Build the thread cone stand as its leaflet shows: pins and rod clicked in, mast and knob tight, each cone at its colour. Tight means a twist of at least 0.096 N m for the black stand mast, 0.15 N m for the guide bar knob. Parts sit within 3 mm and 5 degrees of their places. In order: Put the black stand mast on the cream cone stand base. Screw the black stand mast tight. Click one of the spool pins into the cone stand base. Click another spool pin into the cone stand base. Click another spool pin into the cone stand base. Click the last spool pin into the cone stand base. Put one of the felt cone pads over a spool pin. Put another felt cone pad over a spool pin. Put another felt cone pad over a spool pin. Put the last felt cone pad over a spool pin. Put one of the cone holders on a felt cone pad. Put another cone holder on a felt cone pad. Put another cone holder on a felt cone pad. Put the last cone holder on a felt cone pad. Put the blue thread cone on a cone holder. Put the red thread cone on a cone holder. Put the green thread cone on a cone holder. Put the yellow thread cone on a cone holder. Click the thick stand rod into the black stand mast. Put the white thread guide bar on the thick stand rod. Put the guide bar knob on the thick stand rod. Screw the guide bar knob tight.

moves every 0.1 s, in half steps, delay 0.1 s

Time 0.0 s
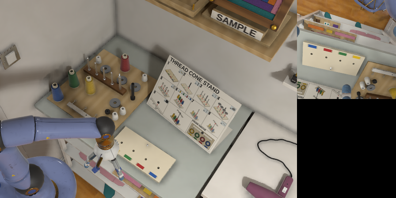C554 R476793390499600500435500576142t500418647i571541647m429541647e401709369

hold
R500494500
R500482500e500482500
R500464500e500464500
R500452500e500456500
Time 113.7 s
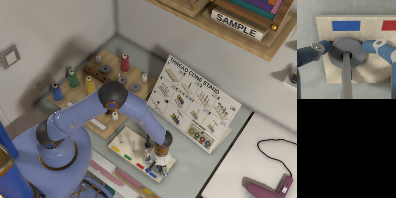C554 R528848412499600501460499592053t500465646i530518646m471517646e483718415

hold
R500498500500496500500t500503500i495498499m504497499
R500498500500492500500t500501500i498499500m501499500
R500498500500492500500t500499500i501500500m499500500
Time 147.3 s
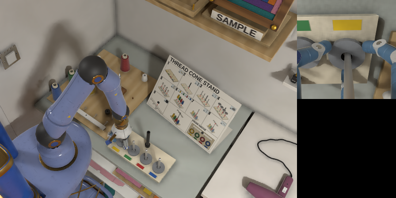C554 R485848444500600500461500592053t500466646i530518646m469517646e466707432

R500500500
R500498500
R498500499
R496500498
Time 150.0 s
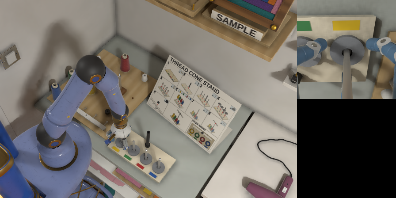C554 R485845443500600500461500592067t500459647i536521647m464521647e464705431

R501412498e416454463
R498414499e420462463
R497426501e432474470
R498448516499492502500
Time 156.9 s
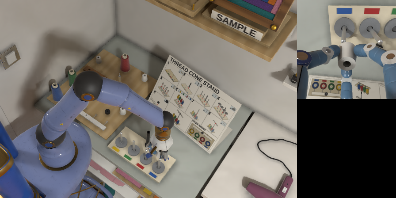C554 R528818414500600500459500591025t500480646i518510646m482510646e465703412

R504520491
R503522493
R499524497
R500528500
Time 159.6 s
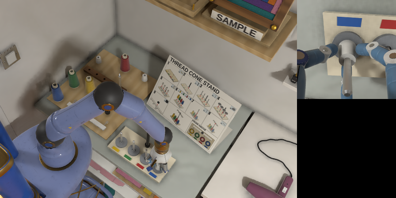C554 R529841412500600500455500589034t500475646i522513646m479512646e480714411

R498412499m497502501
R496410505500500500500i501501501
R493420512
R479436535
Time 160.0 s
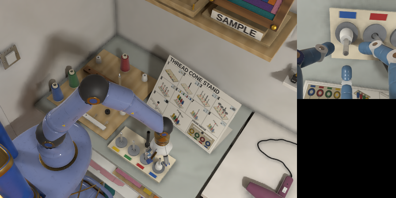C554 R528825412501600500455501589042t500471646i525515646m475515647e469706411

R462452560499502502500
R453470578
R447486586502504501500
R446498588
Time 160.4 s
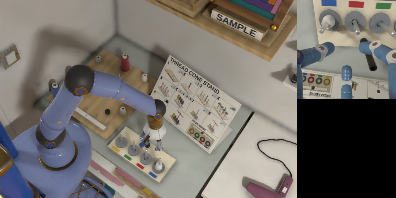C554 R520814426501600499456501590043t500471646i526515647m475515647e459700415

R446504590501502503500
R447508591499502502500
R449512592
R447516591502502501500
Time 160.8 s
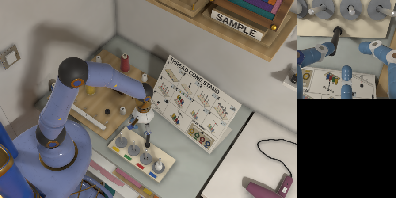C554 R508815446501600499458502591043t500471646i526515647m475515647e453698421

R448520589
R450524590502504501500
R452526590
R453530589502502501500
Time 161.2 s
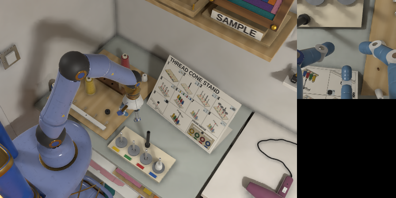C554 R497820465501600499460501592043t500471646i526515647m475515647e452699429

R454534585502502501500
R459536578502502501500
R465538568502502501500
R476536547502502501500
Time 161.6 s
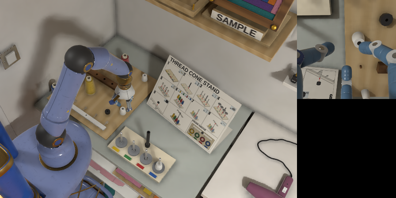C554 R488828483500600499462501592043t500471646i526515647m475515647e454703440

R487530525
R496516509
R499504502
hold
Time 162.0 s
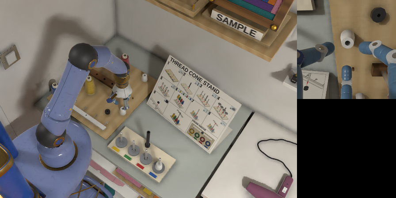C554 R485833488500600499462501593043t500471646i526515647m475515647e456707446

hold
R498520499
R496544500502500501500
R497556501
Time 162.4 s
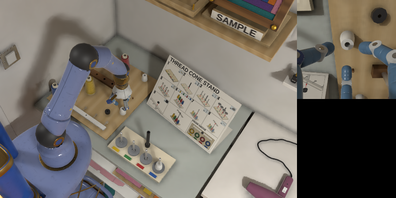C554 R485836488500600500462500593043t500471646i526515647m475515647e457707447

R498558499
R498548499
R500532500
R501514498
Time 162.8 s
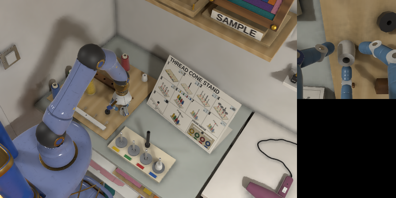C554 R484847488500600500462500593043t500471646i526515647m475515647e462714453

hold
R500500500
hold
Rt500502501i497498500m503498500
Rt500504501i495497500m505497500
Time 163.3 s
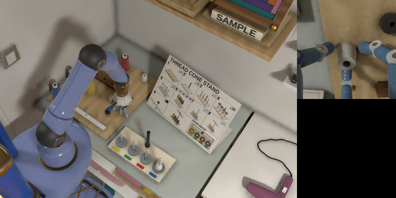C554 R485848488500600500462500593043t500471646i526515647m475515647e463715454

hold
R500500500t500506500i495497500m505497500
Rt500506500i495497500m505497500
Rt500506500i495497500m505497500
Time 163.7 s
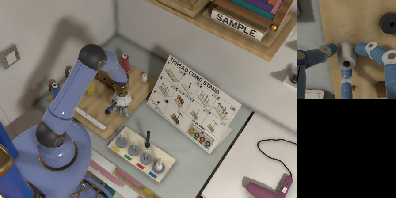C554 R485848488500600500462500593030t500477647i520512647m480512647e463715454

Rt500501500i497498500m502498500
Rt500505498i494496497m506496497
Rt500509496i489493494m511493494
Rt500512494i485492492m515492492
Ri486492493
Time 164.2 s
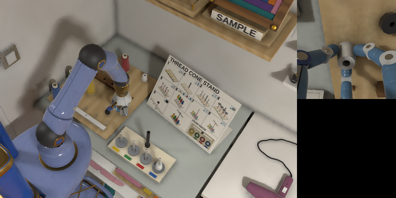C554 R485848488500600500462500593025t500479647i518510647m482510647e463715454

hold
hold
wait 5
R500498500
R501486498
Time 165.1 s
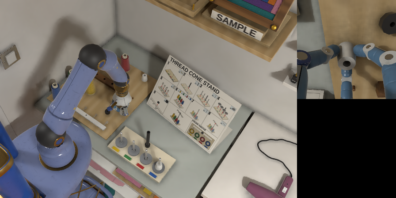C554 R485848488500600500462500593024t500480646i517510647m483510647e463715454

R500470494
R504456480
R509446463
R517442442
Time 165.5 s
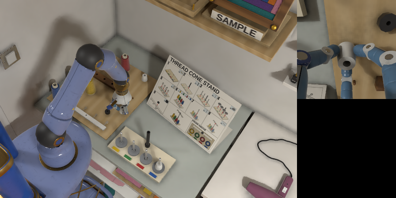C554 R485844487500600500462500593024t500480646i517510647m483510647e461711450

R522442425
R528446416
R531450415
R533456414
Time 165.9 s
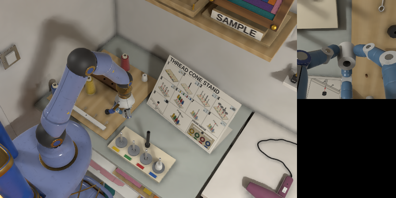C554 R489832474500600501462499593024t500480646i517510647m483510647e456702435

R537458411
R539462410
R543466412
R547470413
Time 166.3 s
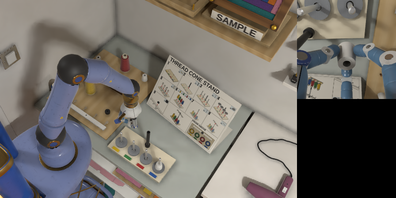C554 R497821452500600501462499593024t500480646i517510647m483510647e451697423

R549474414498498499500
R550482421
R547492428
R537504446
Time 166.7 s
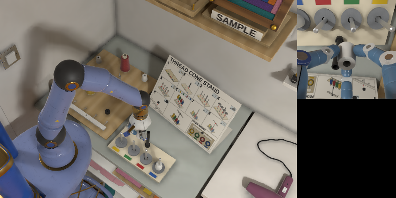C554 R506816436500600501461499592024t500480646i517510647m483510647e451697417

R525512465
R514512482
R505512493498500499500t500510496i487491493m513491493
hold
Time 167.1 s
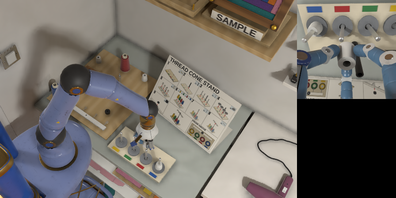C554 R513817426500600501461499592024t500480646i517510647m483510647e456698415

hold
hold
R501506492
R502514484
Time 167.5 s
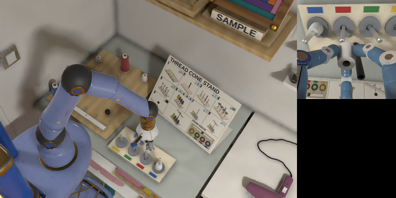C554 R513818426500600500461500592025t500479646i518510647m483510647e456699415

R502520486
R501524492
R500536496
R501548498
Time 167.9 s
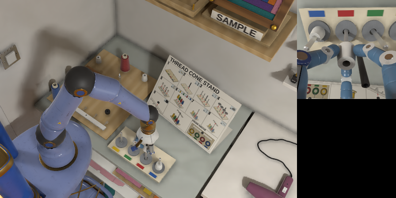C554 R514822423500600500461500592025t500479646i518510647m483510647e459700414

R500558500
R500564500
R500562500
R499554502503500499500
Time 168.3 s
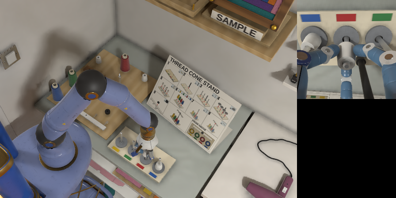C554 R514835423500600500461500592025t500479646i518510647m483510647e468705415

R499538502
R500524500
R500512500
hold
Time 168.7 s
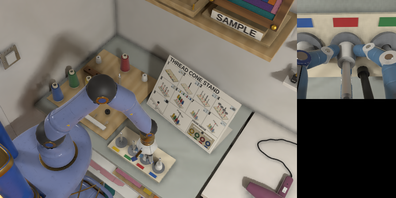C554 R514844423500600501461499592025t500479647i518510647m483510647e475710415

hold
R500500500500496500500t500505498i493496497m507496497
R500500500500494500500t500500499i499500500m501500500
R501500498500494500500t500499500i501500500m499501500
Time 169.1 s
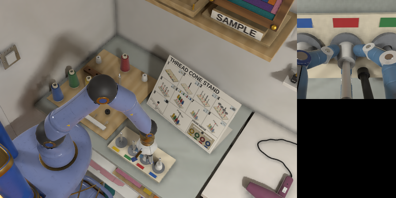C554 R514844423500600501460499592025t500479647i518510647m483510647e475710415

R501500498500494500500t500499500i501501500m499501500
R500498500t500498500i502501500m498501500
R500494500t500497500i502501500m498501500
R500476500t500493500i507503500m493504500
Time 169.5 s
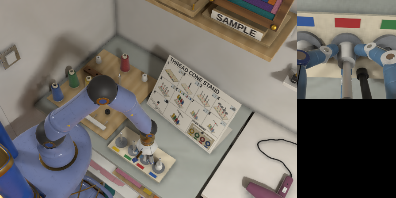C554 R514844423500600501457499590029t500477647i519511647m481511647e475710414

R500452500t500495500i506503500m494503500
R499424502
R498406504t500499500
R498406510
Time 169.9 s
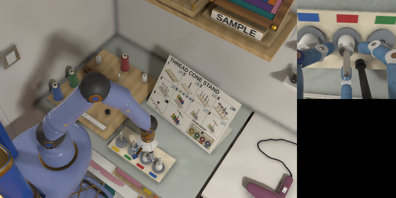C554 R514834423500600501457499590042t500471647i525514647m475514647e468705413

R499416523
R501434555
R499452586499500502500
R500468604
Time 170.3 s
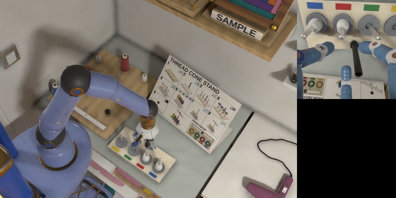C554 R514816429500600501457499590043t500470647i526515647m474514647e455698415

R500482610
R497494611500502500500
R496500613
R496506613
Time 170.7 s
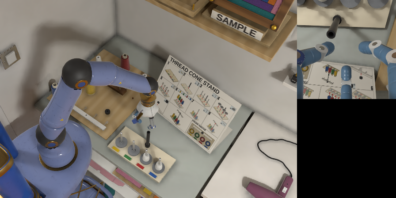C554 R514811452500600500457500590043t500470647i526515647m474514647e456699422

R499508612
R500512610502502501500e524528557
R498514610
R497516611
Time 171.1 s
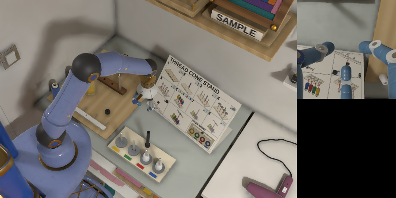C554 R513813476500600500458500591043t500470647i526515647m474514647e462705434

R498518610
R498520610
R498522610503502499500
R499524608
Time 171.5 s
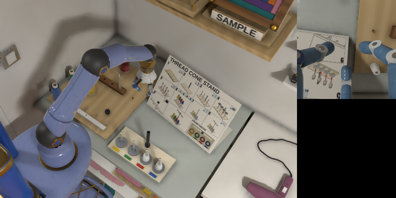C554 R513817501499600499458500591043t500470647i526515647m474514647e467714448

R500528606
R501530607501500498500
R500532606
R501536598503502499500
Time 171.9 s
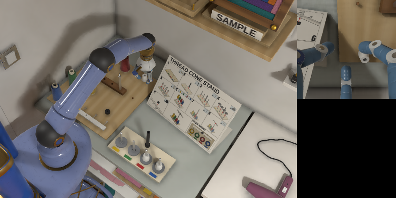C554 R513823524499600499459501591043t500470647i526515647m474514647e470729463

R502538585
R502534559
R503528536
R502516516
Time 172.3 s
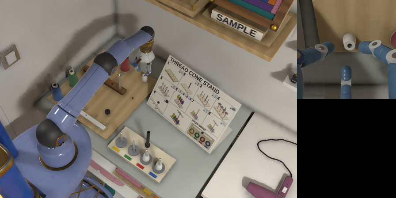C554 R512831542499600499460501592043t500470647i526515647m474514647e470749476

hold
hold
hold
hold
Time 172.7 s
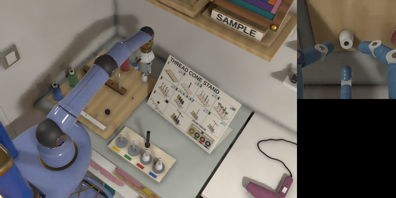C554 R512833544500600500460500592043t500470647i526515647m474514647e470752477

R502522501
R501544503
R501556503
R500558500
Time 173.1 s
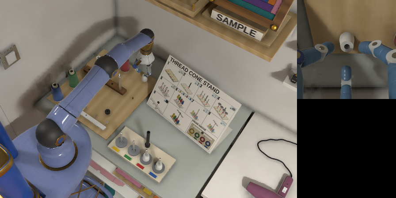C554 R513837545500600500460500592043t500470647i526515647m474514647e471755478

R500548500
R500534500
R500516500
hold
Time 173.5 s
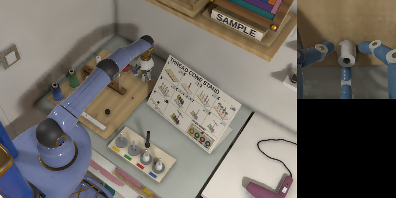C554 R513847545500600500460500592043t500470647i526515647m474514647e471761479

hold
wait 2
Rt500505500i495497500m505497500
R499500497
Rt500505500i494497500m505497500
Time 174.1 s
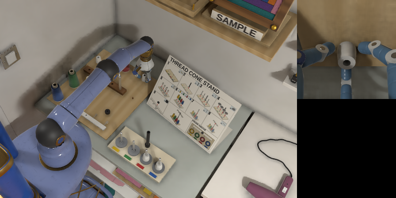C554 R512848545500600500460500592038t500473647i524513647m476513647e471761479

R500500500t500505500i494497500m506497500
Rt500505500i494497500m505497500
Rt500505500i494497499m506497499
Rt500501500i497499499m503499499
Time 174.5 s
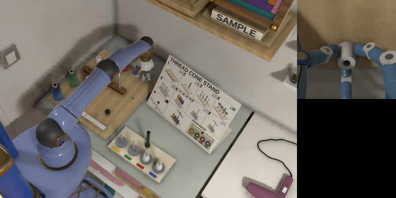C554 R512848545500600500460500592027t500479647i518510648m481510648e471761479

Rt500505498i492496496m508496496
Rt500509495i487493493m513493493
R501498498t500511495i484491492m516492492
R500484496
R498470488
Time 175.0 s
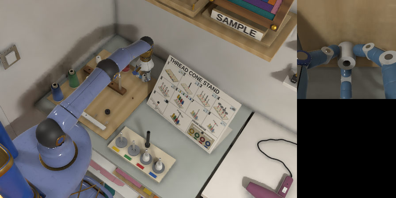C554 R512848544500600500460500592024t500480646i518510647m482510647e471761479

R496462464
R493458439
R488456415
R487458401
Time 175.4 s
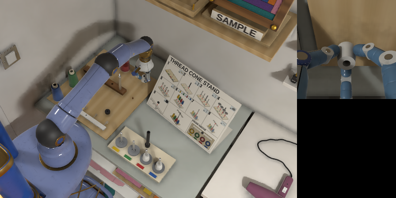C554 R511840535500600501460499592024t500480646i518510647m482510647e472746473

R487460395497500501500
R488464393
R486466393
R486468393
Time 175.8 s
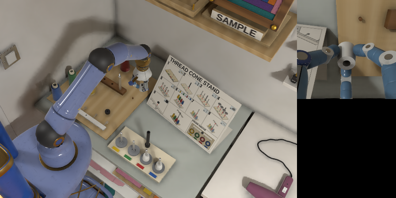C554 R508832512501600501460500592024t500480646i518510647m482510647e470724459

R489470391
R489470391
R489472391
R489472391
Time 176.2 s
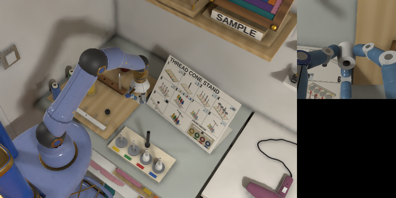C554 R505825489501600501460499592024t500480646i518510647m482510647e465711444

R489474391
R487476391
R487478391
R489478391
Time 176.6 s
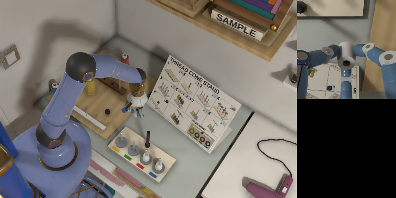C554 R502820465500600501460499592024t500480646i518510647m482510647e457701430

R488482393497500501500
R489486400
R492492419
R496500442
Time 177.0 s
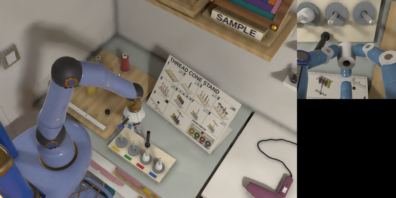C554 R500816443500600501460500592024t500480646i518510647m482510647e448696420

R497504466
R499506482
hold
R501502498
